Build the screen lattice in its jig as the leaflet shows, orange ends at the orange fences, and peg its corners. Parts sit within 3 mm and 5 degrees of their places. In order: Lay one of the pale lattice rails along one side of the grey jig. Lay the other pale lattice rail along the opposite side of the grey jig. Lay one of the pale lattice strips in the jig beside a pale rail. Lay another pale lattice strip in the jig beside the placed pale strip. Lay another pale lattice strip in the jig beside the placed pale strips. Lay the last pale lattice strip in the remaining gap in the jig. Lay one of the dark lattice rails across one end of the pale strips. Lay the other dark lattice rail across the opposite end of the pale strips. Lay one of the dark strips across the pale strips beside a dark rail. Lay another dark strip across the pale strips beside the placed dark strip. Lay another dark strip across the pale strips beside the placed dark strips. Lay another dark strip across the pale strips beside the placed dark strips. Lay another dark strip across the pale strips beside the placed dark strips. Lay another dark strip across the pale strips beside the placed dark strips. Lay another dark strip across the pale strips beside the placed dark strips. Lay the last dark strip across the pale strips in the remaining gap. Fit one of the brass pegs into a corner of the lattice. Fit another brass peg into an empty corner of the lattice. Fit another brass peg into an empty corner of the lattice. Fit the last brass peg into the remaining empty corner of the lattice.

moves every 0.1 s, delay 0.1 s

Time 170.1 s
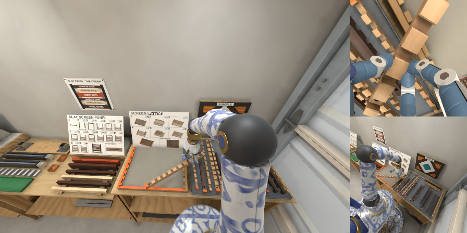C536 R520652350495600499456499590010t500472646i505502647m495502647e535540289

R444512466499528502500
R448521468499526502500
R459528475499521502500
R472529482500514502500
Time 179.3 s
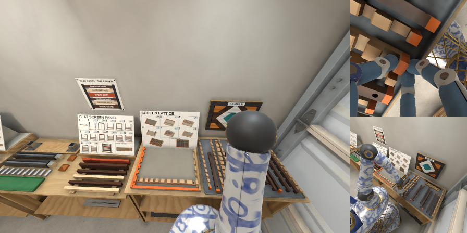C536 R577677318500600500491500400008t500477646i506502648m494502648e543544297

R499500500
hold
R500500500
hold
R500500500
Rt500495500i502502500m498502500
Rt500496499
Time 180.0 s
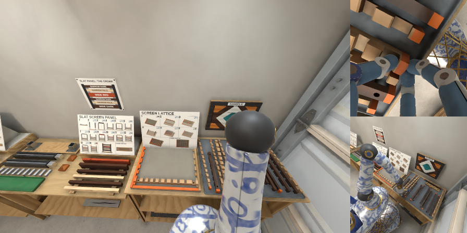C536 R576678318500600500491500400008t500477646i506502648m494502648e543544297

Ri502503500m498503500
Rt500497500i500501500m500501500
Rt500499501i499500499m501500499
hold
hold
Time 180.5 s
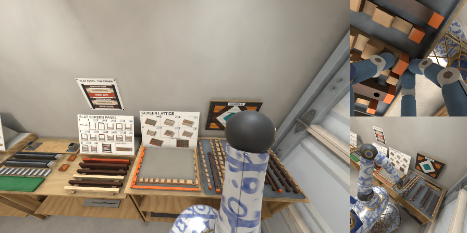C536 R576678318500600500491500400014t500472646i507504647m493504647e543544297

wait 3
R500495500
R500489500
R500482501500499500500
R500479503500496500500
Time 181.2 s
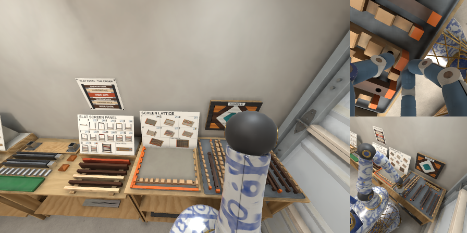C536 R576675318500600500491500400014t500472647i507504647m493504647e542543295

R502485512500487500500
R504493522499476500500
R507499533499466500500
R508500540500458500500
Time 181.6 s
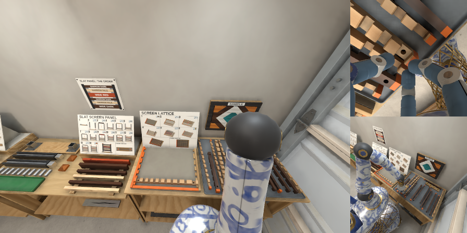C536 R577669324500600499516499401014t500472647i507504647m493504647e540541292

R508500543501454500500
R508499545501453500500
R508499544501454500500
R508500543501455500500
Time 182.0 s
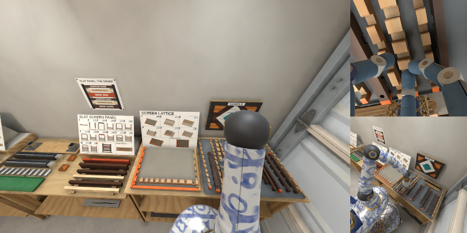C536 R581669343499600499573500432014t500472647i507504647m493504647e544546301

R508504540501458500500
R506507535501463500500
R504507524501475500500
R502506512501487500500
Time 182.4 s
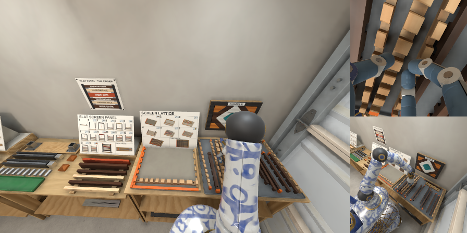C536 R583672359499600499599501486014t500472647i507504647m493504647e550553311

R501503504501495500500
R500501501
R500500500
hold
Rt500495500
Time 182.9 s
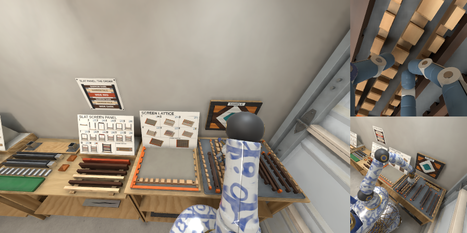C536 R584673361499600500600501491014t500472647i507504647m493504647e551554312

hold
Rt500495500
Rt500496500
hold
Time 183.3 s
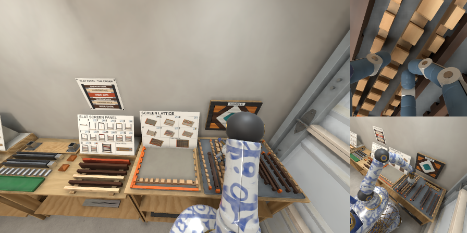C536 R584673361499600500600501491018t500466647i507504647m493504647e551554312

hold
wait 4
R500502501
R500505502
R500509502
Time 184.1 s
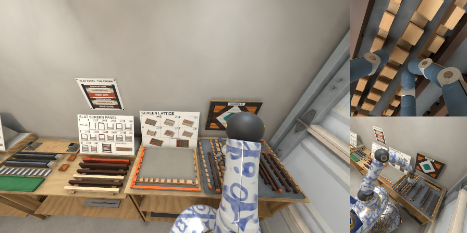C536 R584673361499600500600501491019t500464647i507504647m493504647e551554312

R500511501
R500510500
R500507500
R500503500
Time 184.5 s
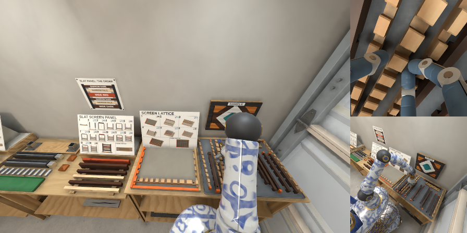C536 R584678361499600500600501490019t500464647i507504647m493504647e551557314

R500501500
hold
hold
hold
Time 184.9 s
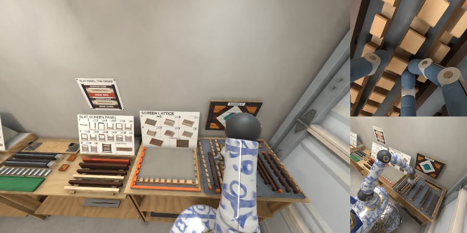C536 R584678361499600500600501490019t500464647i507504647m493504647e552557315

Rt500505500i496498500m504498500
hold
Rt500505500
Rt500501500i496499498m504499498
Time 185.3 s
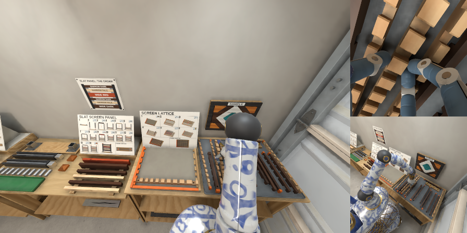C536 R584678361499600500600501491015t500468647i507503648m493503648e552557315

Rt500510497i485492490m515492490
R500499500t500520492i474486479m526486479
R500495500t500526488i468483471m532483471
R500488499
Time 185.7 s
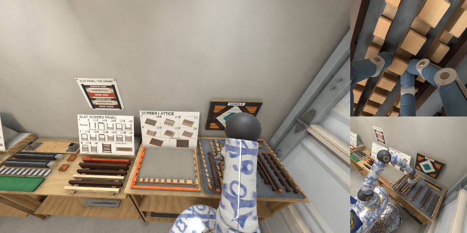C536 R583678361499600500600501491011t500471646i505501647m495501647e551557314

R500473499i468483472
R499460499500499500500
R495456495500494500500
R491459490500486500500
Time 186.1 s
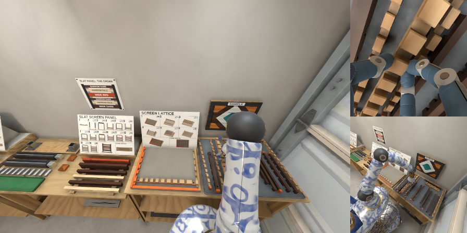C536 R583668361499600500600501491010t500471646i505501647m495501647e550552309

R484473483500474500500
R476488477500463500500
R470496474499457500500
R468499473499454500500
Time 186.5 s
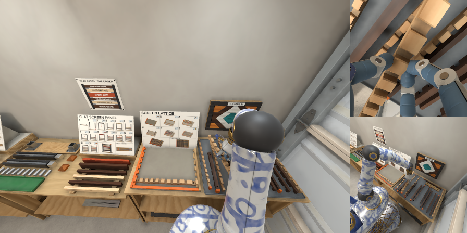C536 R575656353500600501594500534010t500471646i505501647m495501647e547542293

R467500475500454500500
R465500476500453501500
R463500479500454501500
R461500482499454500500
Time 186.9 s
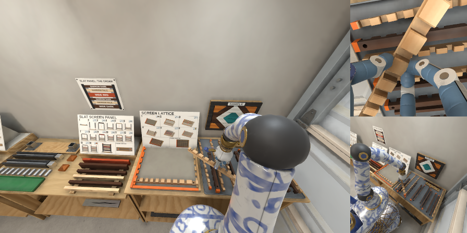C536 R563656344500600501559499581010t500471646i505501647m495501647e545538285

R460500487499454500500
R459500490500453501500
R458500494500453501500
R458499499500454501500
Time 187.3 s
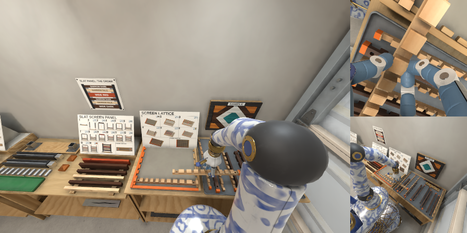C536 R546656337499600501494499600010t500471645i505501647m495501647e542536279

R459500505499454501500
R459500509499454501500
R460500514500454501500
R462500517500454501500
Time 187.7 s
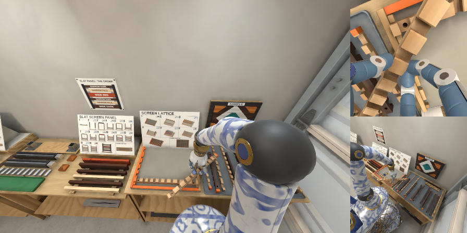C536 R527656339498600499426499568010t500471645i505501647m495501647e539537283

R464500521500454501500
R465500524500454501500
R467500526500454501500
R469500528501454500500
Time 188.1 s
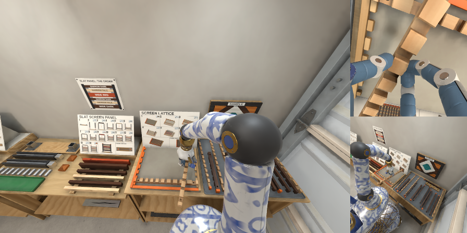C536 R513656347498600498401499515010t500471645i505501647m495501647e537540290

R471500530501454500500
R471500531500453501500
R472500533500453501500
R474500534501454500500
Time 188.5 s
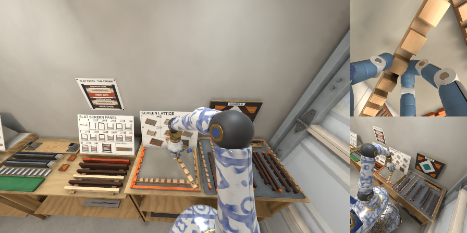C536 R500656359499600496414498449010t500471645i505501647m495501647e535548304

R476500533501455500500
R477502533500455500500
R481506530500461500500
R485512523501469500500
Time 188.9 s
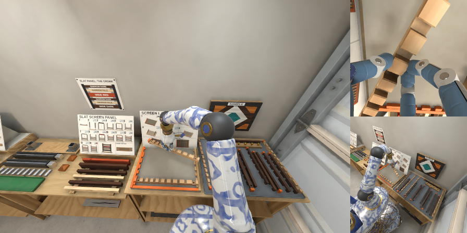C536 R489656374501600496465497406010t500471645i505501647m495501647e533559317

R491520514501481500500
R496526507501492500500
R499522502501498500500
R501513500
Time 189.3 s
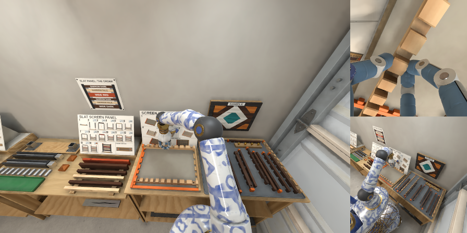C536 R485664381502600497495497400010t500471645i505501647m495501647e530568324

R501505500
hold
R500500499
hold
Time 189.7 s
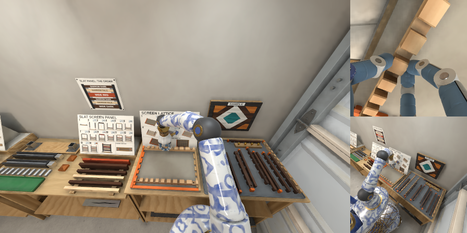C536 R485668381502600498496498400010t500471645i505501647m495501647e530569325

hold
R501501499
R501502498
R501504499
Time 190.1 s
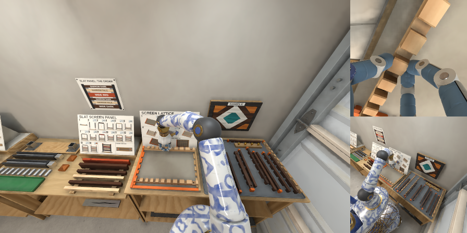C536 R485668380502600498495498400010t500471645i505501647m495501647e530569325

R500505500
R500505500
R500505499
R501504500
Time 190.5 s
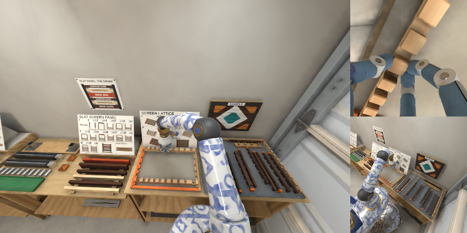C536 R485670380502600498495498400010t500471645i505501647m495501647e530570326

R501503500
R501502501
R501502500
R500502499
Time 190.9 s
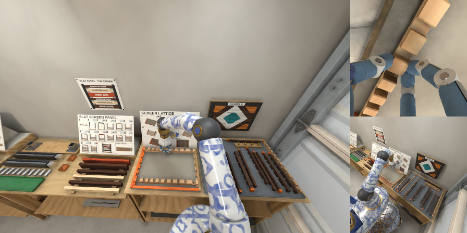C536 R486671380502600498495498400010t500471645i505501647m495501647e530571326

R500502498
R499501499
R498501499
R499501500
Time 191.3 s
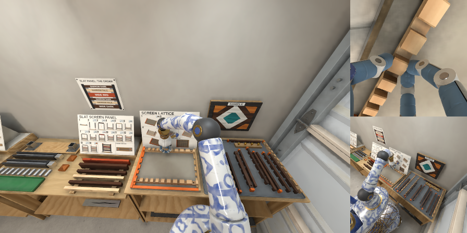C536 R485672380502600498495498400010t500471645i505501647m495501647e530571326

R500502501
R500503501
R500504500
R500503499
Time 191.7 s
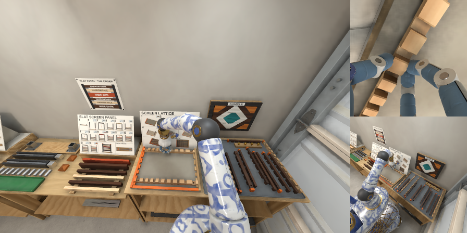C536 R485673380502600498495498400010t500471645i505501647m495501647e530571327

hold
hold
Rt500504498i484492488m516492489
Rt500492500i502503500m498503500
Rt500489500
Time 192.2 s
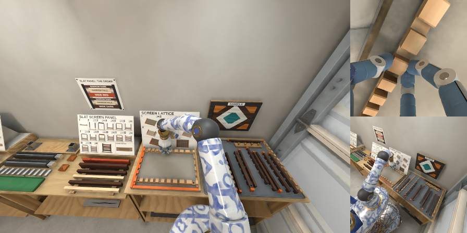C536 R485674380502600498495498400012t500469646i505501647m495501647e530572327

Rt500491499
Rt500498500
Rt500503501
hold
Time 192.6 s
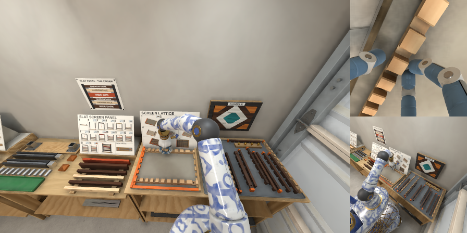C536 R485674380502600498495498400021t500461645i507504647m493504647e530572327

hold
hold
hold
R500495500
R500489499
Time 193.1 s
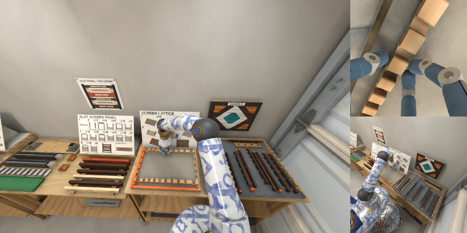C536 R485674380502600498495498400019t500464646i507504647m493504647e530572327

R501483499
R503481499499502500500
R513487496499509500500
R526494493500518500500
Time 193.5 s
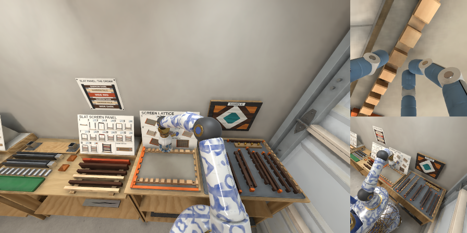C536 R486668380502600497494497400019t500464646i507504647m493504647e531569325

R544498489501530501500
R558499486501540501500
R566499483501546501500
R568500482500547500500
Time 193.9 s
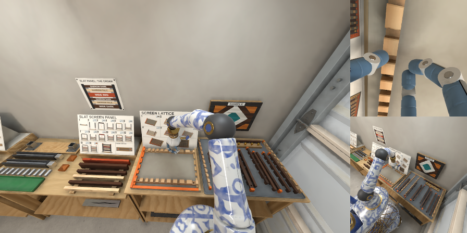C536 R506667375500600498448498415019t500464646i507504647m493504647e541557316

R569500482500547500500
R566502483500545500500
R561508484500542500500
R554513486500537499500
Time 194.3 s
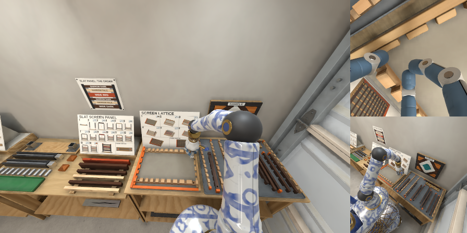C536 R534668367498600499406498467019t500464646i507504647m493504647e550551308

R537513491500525499500
R520510495500514499500
R507505498
hold
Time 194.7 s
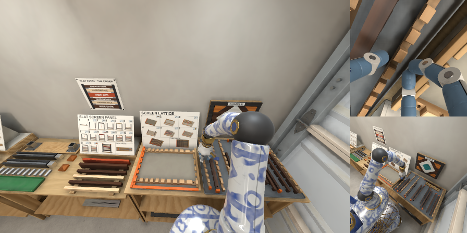C536 R548672364499600500400499498019t500464646i507504647m493504647e552551307

hold
Rt500508501
hold
Rt500506500
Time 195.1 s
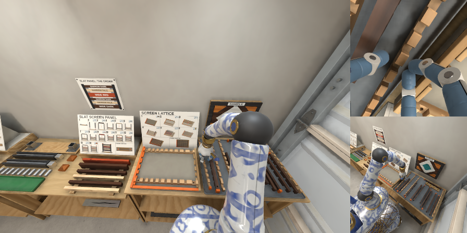C536 R548673364499600500400499498017t500468647i507504647m493504647e552551308

hold
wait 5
R500503500
R500505500
R500508500
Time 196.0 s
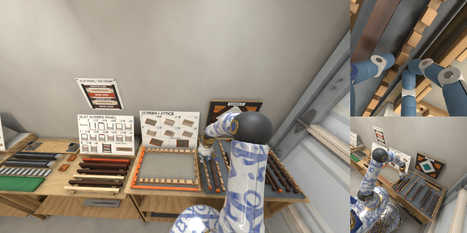C536 R548673364499600500400499498014t500472647i507504647m493504647e552551308

R500510500
R500510500
R500507500
R500503500
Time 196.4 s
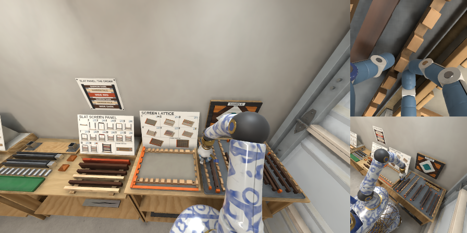C536 R548677364499600500400499498014t500472647i507504647m493504647e552553310

hold
R500500500
hold
Rt500503500i497498500m503498500
Rt500505500i496498500m504498500
Rt500505500
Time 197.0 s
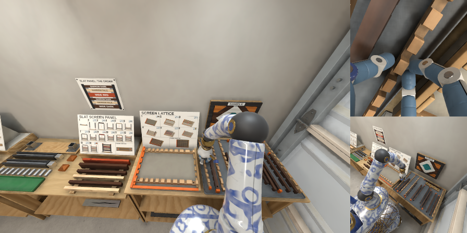C536 R548678364499600500400499498012t500473647i507504647m493504647e552554311

Rt500505500
Rt500506500
Rt500506498i490495494m510495494
R500499500t500511495i482490488m517490488
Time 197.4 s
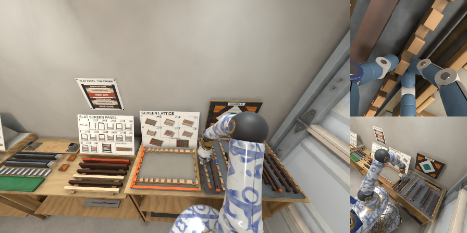C536 R548678364499600500400499498009t500478647i507503648m493503648e552554311

R500495500t500515491i476487482m523487482
R500489500t500515492m522488483
R500475500t500515493i477487483m523488484
R499463499500501500500
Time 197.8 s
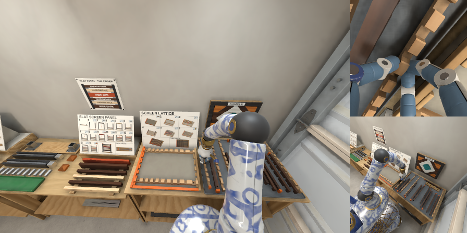C536 R548676364499600500400499498005t500479646i505502647m495502647e552552309

R493461497500505500500
R484468495500511500500
R468481490500523501500i477488483
R453492484500534501500
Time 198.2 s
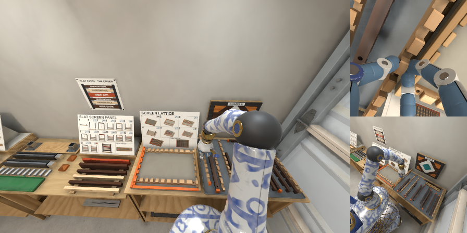C536 R543660362500600500401499510005t500479646i505502647m495502647e547545299

R443498481500541501500
R439499480500544501500
R438499479500545501500
R438499479500545501500
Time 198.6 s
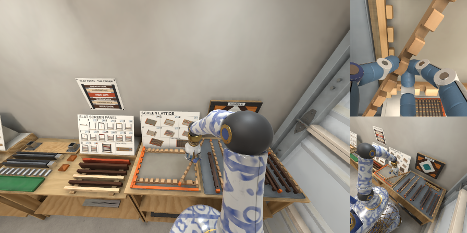C536 R520659354499600501423499564005t500479646i505502647m495502647e535542294

R438500478500546501500
R439500479500545501500
R447503482500539501500
R456509485500532501500
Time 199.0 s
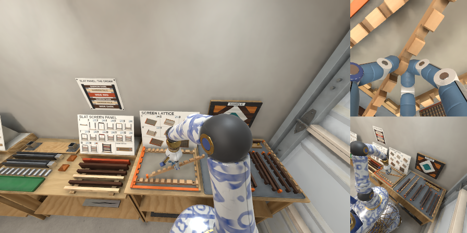C536 R494659345500600501478499597005t500479646i505502647m495502647e523543291

R472517491500521501500
R487522496500511500500
R497518499
R499512499
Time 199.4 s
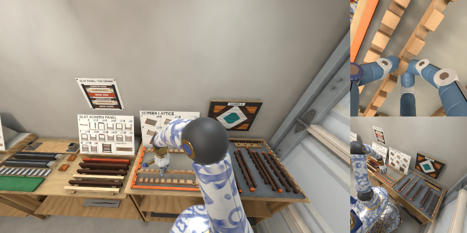C536 R484667342501600501505499600005t500479646i505502647m495502647e516546294

hold
hold
R500500500501500501500
R500500500
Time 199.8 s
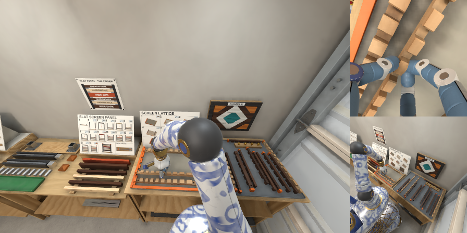C536 R484669342501600501505499600005t500479646i505502647m495502647e516547295

hold
hold
R501501500501500499500
R501502499503500498500
